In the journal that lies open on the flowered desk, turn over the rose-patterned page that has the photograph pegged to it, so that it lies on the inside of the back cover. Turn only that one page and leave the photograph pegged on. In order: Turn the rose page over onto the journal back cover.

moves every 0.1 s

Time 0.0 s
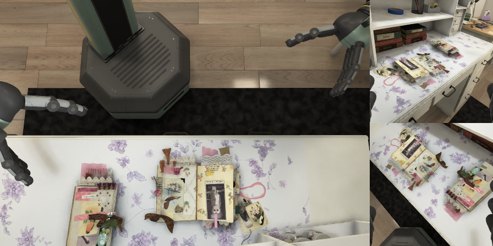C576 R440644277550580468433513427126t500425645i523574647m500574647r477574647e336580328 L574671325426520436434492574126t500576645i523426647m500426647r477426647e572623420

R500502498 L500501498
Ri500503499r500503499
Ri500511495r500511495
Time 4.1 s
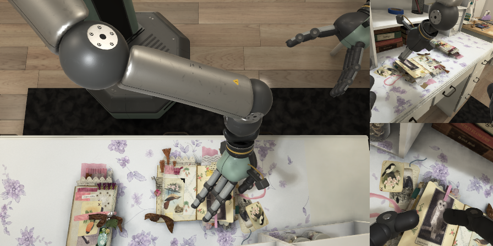C576 R530706253501575434416465459024t500478629i523601631m500520630r477601631e467612301 L574672325426520436434492574126t500576645i523426647m500426647r477426647e572623420

R503516495499501501500
R502514496499501501500
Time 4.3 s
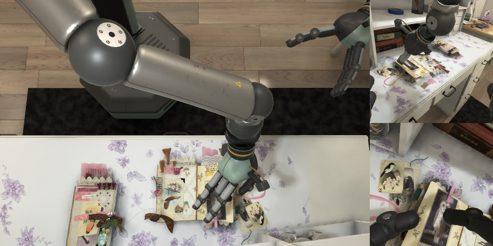C576 R531709252499575434416464460024t500478629i523601631m500520630r477601631e469615304 L574672325426520436434492574126t500576645i523426647m500426647r477426647e572623420

R501512496499501501500
R501511497
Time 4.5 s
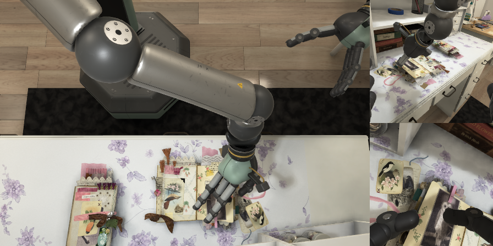C576 R531711251498574433416463461024t500478629i523601631m500520630r477601631e470617306 L574672325426520436434492574126t500576645i523426647m500426647r477426647e572623420

R501508497
R500506498500500501500
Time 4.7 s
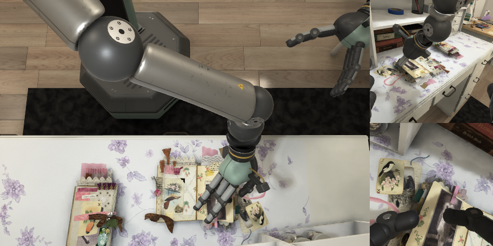C576 R531713251498574433416463461024t500478629i523601631m500520630r477601631e471619307 L574672325426520436434492574126t500576645i523426647m500426647r477426647e572623420

hold
hold
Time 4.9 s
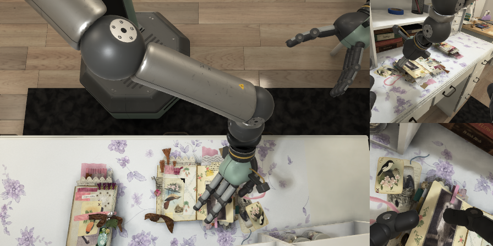C576 R531713251498574433416462461024t500478629i523601631m500520630r477601631e472619308 L574672325426520436434492574126t500576645i523426647m500426647r477426647e572623420

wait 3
R499502498
R499503498
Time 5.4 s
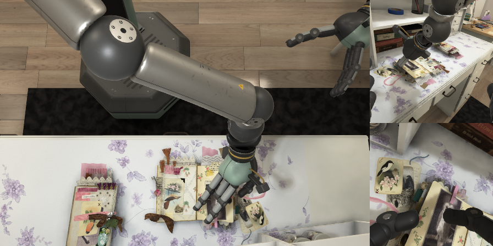C576 R531713251498574433416462461024t500478629i523601631m500520630r477601631e471619308 L574672325426520436434492574126t500576645i523426647m500426647r477426647e572623420

R500503498
hold
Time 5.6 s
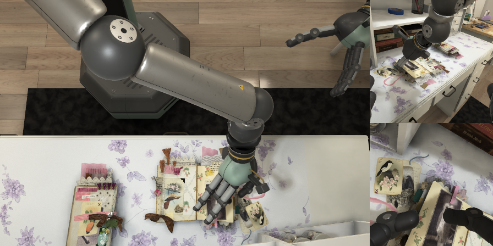C576 R531713251498574433416462461024t500478629i523601631m500520630r477601631e472620308 L574672325426520436434492574126t500576645i523426647m500426647r477426647e572623420

hold
R500503499
R500509495
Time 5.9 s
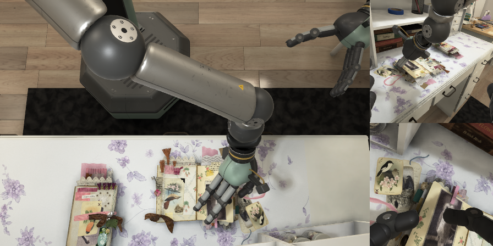C576 R531714251498574433416462461024t500478629i523601631m500520630r477601631e472620308 L574672325426520436434492574126t500576645i523426647m500426647r477426647e572623420

R501516493500500499500
R501516495
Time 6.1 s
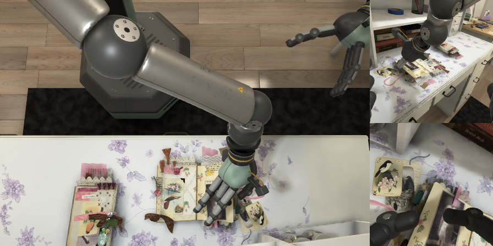C576 R532717249498574433416463461024t500478629i523601631m500520630r477601631e472622310 L574672325426520436434492574126t500576645i523426647m500426647r477426647e572623420

R500513497
R498513499
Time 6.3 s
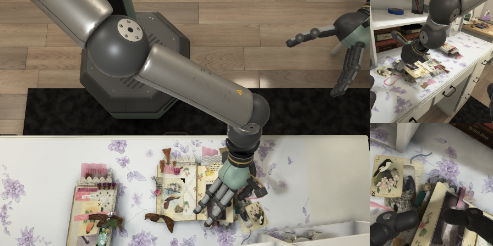C576 R532719249498574433416463461024t500478629i523601631m500520630r477601631e473625311 L574672325426520436434492574126t500576645i523426647m500426647r477426647e572623420

R497514500
R497511499
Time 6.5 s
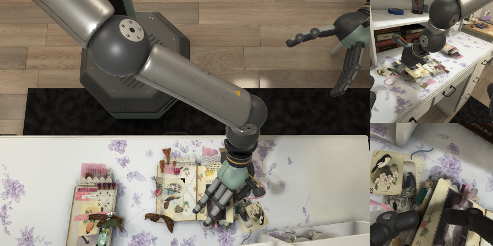C576 R531722249498574433416463461024t500478629i523601631m500520630r477601631e473626312 L574672325426520436434492574126t500576645i523426647m500426647r477426647e572623420

R496507499
R496504499
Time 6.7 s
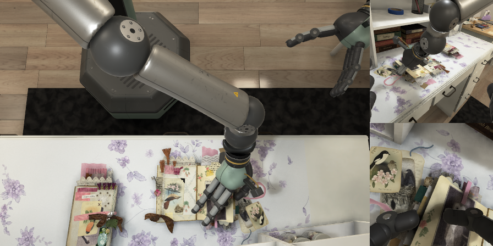C576 R530723249498574433416463461024t500478629i523601631m500520630r477601631e472627312 L574672325426520436434492574126t500576645i523426647m500426647r477426647e572623420

R496502498
R497500498
